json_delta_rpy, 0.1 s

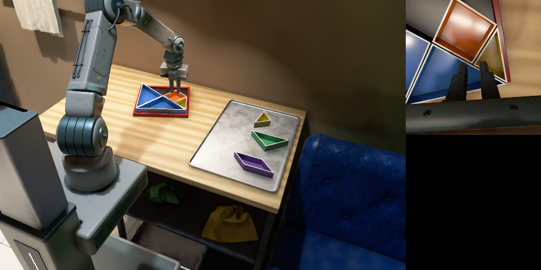R 632 -2 96, 7 1 -100, 23 -97 1, 16. Base. Camera -472 -555 834, 73 27 -63, 38 -92 4

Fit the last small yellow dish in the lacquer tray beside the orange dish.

{"arm": {"position": {"x": 3.9, "y": -29.7, "z": 0.2}, "rotation": {"roll": 0.2, "pitch": -0.8, "yaw": -1.7}}}
